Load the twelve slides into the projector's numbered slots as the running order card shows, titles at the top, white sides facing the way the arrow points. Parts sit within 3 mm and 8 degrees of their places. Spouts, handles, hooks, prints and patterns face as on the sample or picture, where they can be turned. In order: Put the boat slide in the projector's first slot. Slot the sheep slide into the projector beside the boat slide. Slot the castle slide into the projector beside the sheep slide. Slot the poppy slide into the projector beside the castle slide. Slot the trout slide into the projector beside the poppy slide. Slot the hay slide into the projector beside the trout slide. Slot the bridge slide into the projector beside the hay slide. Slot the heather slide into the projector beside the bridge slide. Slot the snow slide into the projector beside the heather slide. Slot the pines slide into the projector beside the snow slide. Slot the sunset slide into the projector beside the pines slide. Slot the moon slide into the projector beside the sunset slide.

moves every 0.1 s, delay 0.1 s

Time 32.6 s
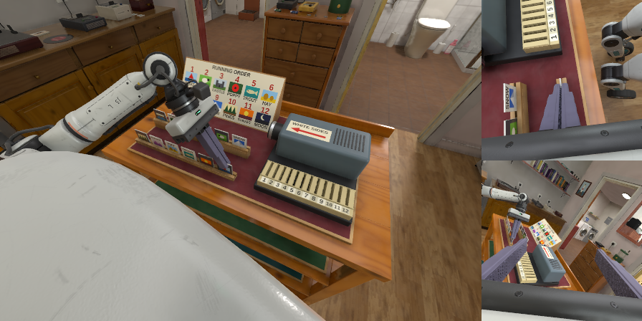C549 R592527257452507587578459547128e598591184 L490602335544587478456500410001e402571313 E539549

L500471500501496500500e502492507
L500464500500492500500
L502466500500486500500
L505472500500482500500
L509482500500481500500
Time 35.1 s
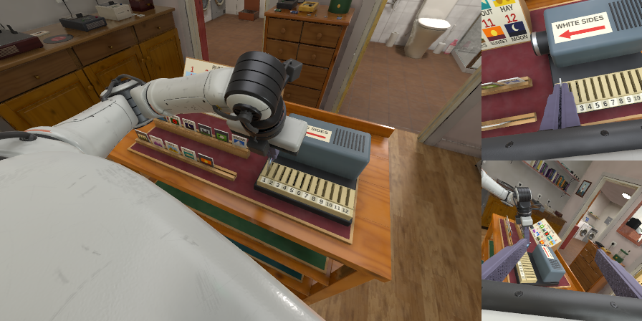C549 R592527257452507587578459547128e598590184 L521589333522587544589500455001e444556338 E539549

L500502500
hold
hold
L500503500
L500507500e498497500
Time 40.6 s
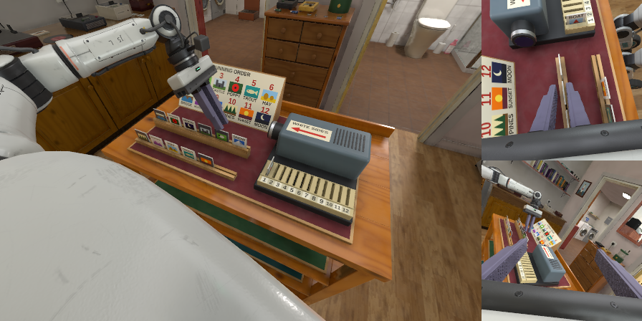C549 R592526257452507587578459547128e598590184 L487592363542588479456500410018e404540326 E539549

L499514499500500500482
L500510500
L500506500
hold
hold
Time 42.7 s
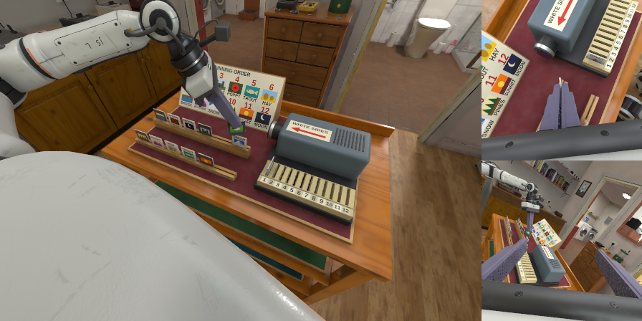C549 R592526257452507587578459547128e598590184 L501581352546588509519500402001e399537323 E539549

L521500482499481500500
L521500482499480500500
L521501482499480500500
L521500483500481500500
L521500483500481500500
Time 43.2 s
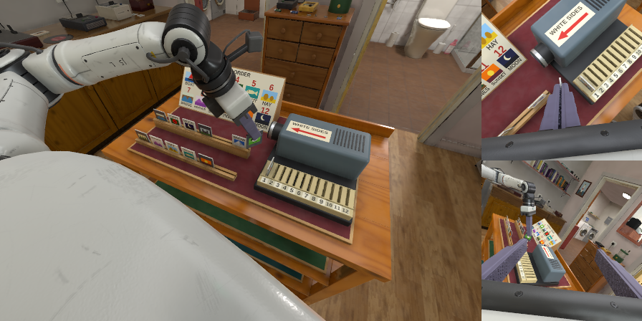C549 R592527257452507587578459547128e598591184 L512582342540588525553500415001e413540332 E539549

L521500482499480500500
L520501482499480500500
L518502484500480500500e549501515
L515504487500480500500e548501510
L511510491500482500500e540505505
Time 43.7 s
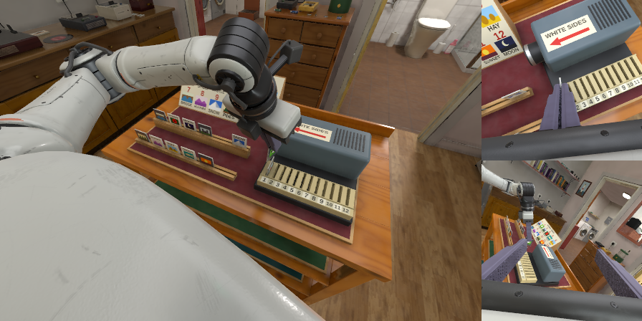C549 R592526257452507587578459547128e598590184 L523582333528588538580500440001e439542341 E539549

L507517493499484500500e529503502
L503518497499488500500e516499501
L501514499500493500500e506499501
L500508500
hold
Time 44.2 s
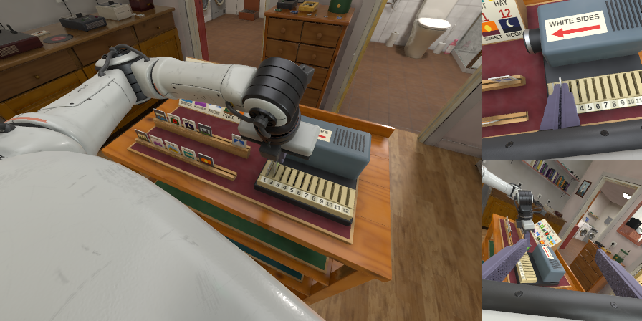C549 R592526257452507587578459547128e598590184 L525590331521588543590500456001e448543341 E539549

hold
hold
L499503500
L499507499
L499509499500499500500
L500510500
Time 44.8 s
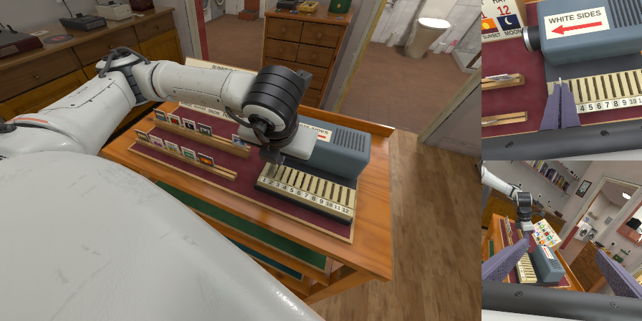C549 R592526257452507587578459547128e598590184 L524592331520588543590500457001e447545341 E539549

L500511500
L500511500
L500509500
L500507500500500500510
L500504500500500500507
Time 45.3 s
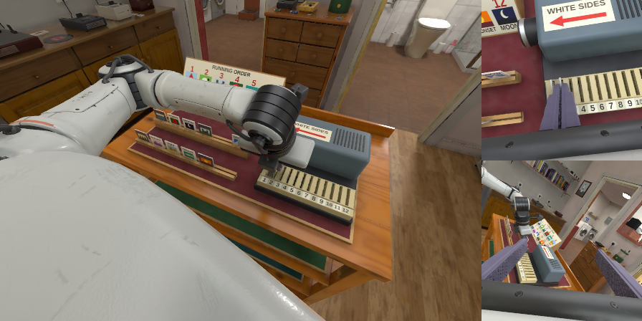C549 R592526257452507587578459547128e598590184 L524597331520588543590500457001e447547341 E539549

hold
hold
hold
hold
hold
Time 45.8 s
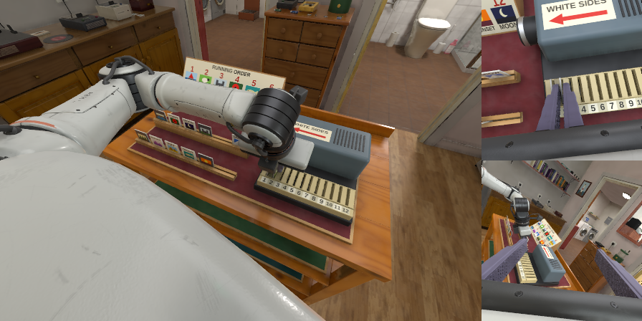C549 R592526257452507587578459547128e598590184 L524598331520588543590500457007e446548341 E539549

L500491500
L500482500500501500500
L500478500500503500500
L498478501500505500511
L494484505500511500500
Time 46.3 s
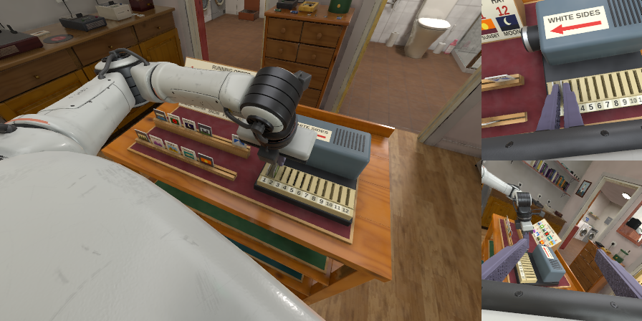C549 R592526257452507587578459547128e598590184 L524589331522588542588500453007e445543341 E539549

L489491509500516500500
L482496514500519500500
L478499517500520500500
L475500519499519500500
L475500519500519500500
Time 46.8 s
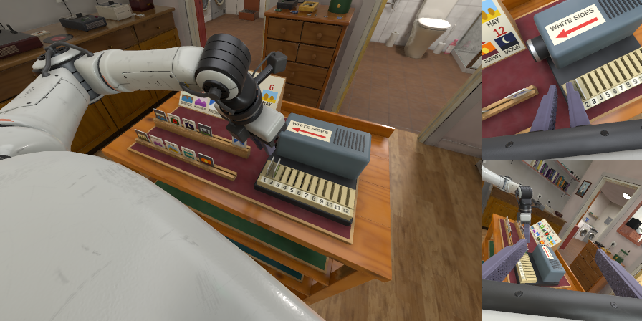C549 R592526257452507587578459547128e598590184 L514587339535588531567500426018e419540335 E539549

L474500519500520500500
L474500520500520500500
L474500520500520500500
L474500520501520501500
L474500520501520501500
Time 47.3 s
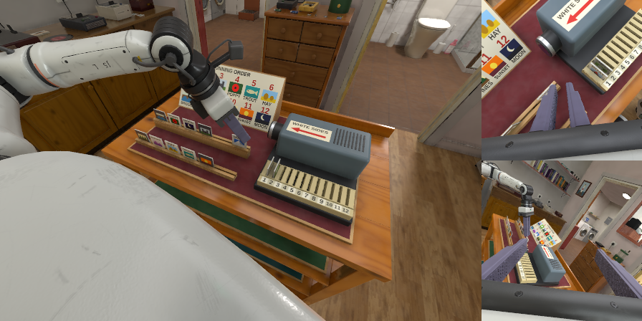C549 R592526257452507587578459547128e598590184 L500587350543589516536500407018e398536321 E539549

L474500519500520500500
L474500519500520500500
L474500519501520501500
L474501519501519501500
L474503519501519501500
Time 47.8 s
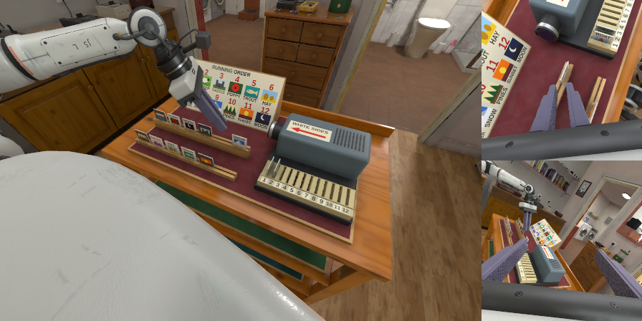C549 R592526257452507587578459547128e598590184 L486587360546589500500500400018e394534317 E539549

L475505518501520501500
L478506517500520501500
L482507514500519500500
L486507510501518500500
L491505505501514501500
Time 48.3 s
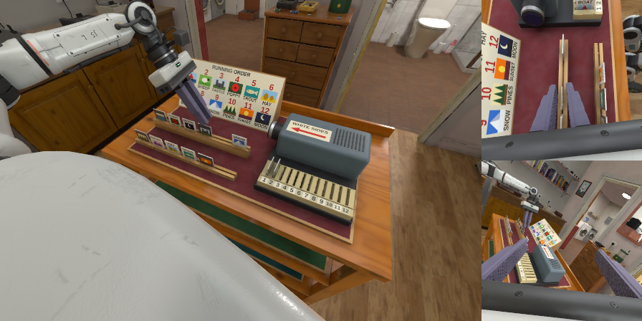C549 R592526257452507587578459547128e598590184 L474590369543589483464500407018e398537321 E539549

L496503502501509501500
hold
L500500501500501500500
hold
L500500500
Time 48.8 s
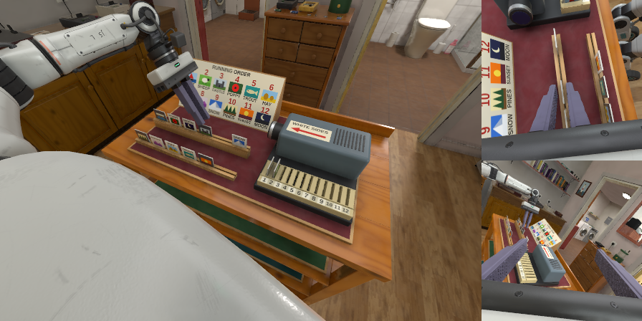C549 R592526257452507587578459547128e598590184 L473590369541589480456500410018e400537323 E539549

L500501500
L500506500
L500511500
L501513500
L501513500500500500482
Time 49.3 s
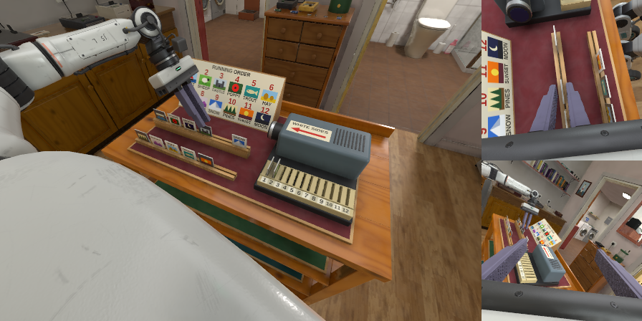C549 R592526257452507587578459547128e598590184 L473594369541589480456500410018e400538323 E539549

L500510500
L500506500
hold
hold
hold
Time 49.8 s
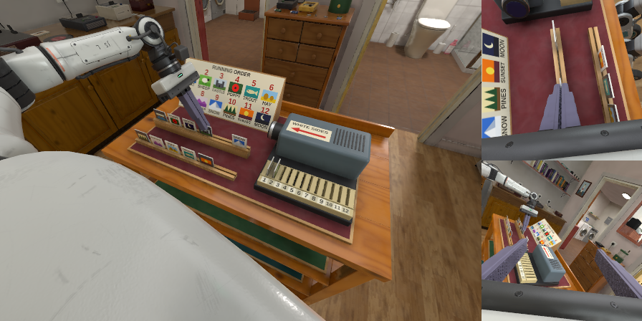C549 R592526257452507587578459547128e598590184 L474597369541589480456500410001e400538323 E539549

hold
hold
hold
L500493500
L500484500
L500473500500496500500
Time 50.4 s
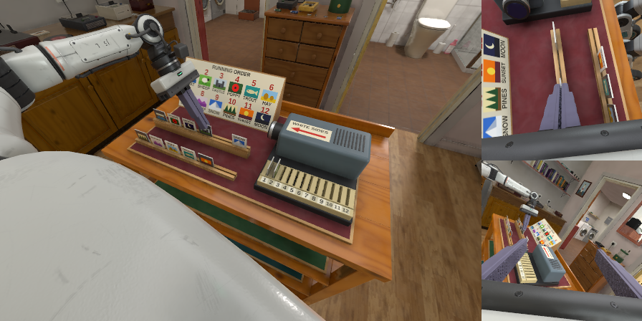C549 R592526257452507587578459547128e598590184 L474594369541589480456500410001e400538323 E539549

L501467500500491500500
L504471497500486500500
L508480494500483500500
L516489489500481500500
L523495484500481500500
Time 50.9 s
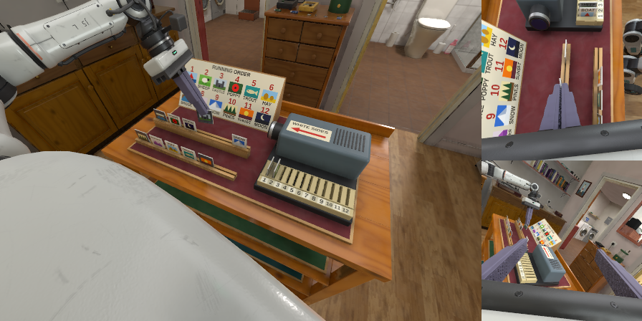C549 R592526257452507587578459547128e598590184 L477581367545589492482500402001e396535319 E539549

L528499480499481500500
L530500478499480500500
L532500477500480499500
L532499477500481499500
L532500477499481499500e513503513
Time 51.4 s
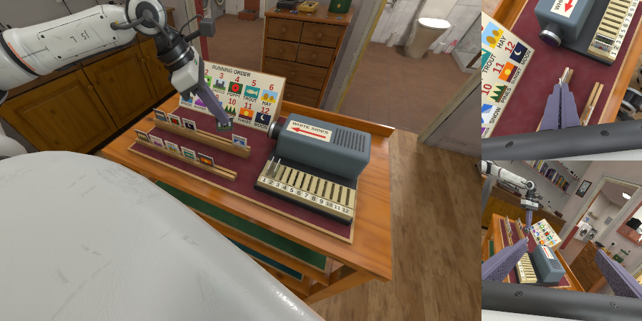C549 R592526257452507587578459547128e598590184 L494581355544589509519501402001e396535320 E539549

Re499499500 L532500478499480500500e519502517
L531500477499480500500
L531500477499481499500
L531501477499481499500
L531500477499480500500
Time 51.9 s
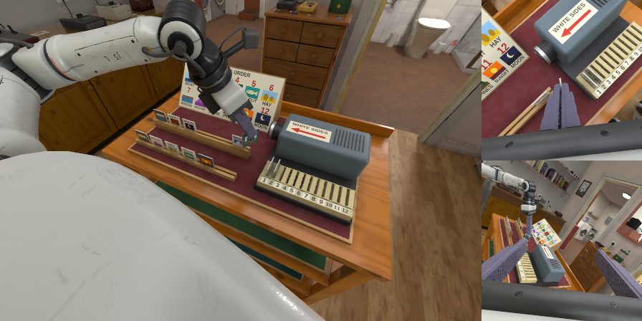C549 R592527257452507587578459547128e598591184 L511581342539589524552500415001e412538331 E539549

L531500477499480500500e557501525
L530501478500480500500
L526502481500480500500
L521505484499481500500
L515512489499482500500
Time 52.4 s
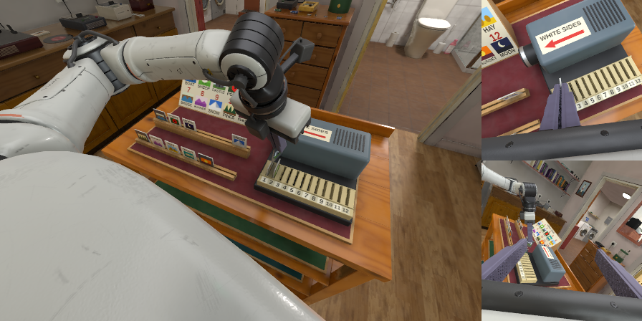C549 R592526257452507587578459547128e598590184 L526582331527589536580500440001e443538341 E539549

L509518493500483500500
L504518497500488500500
L501515499500493499500
L499509500500497500500
hold
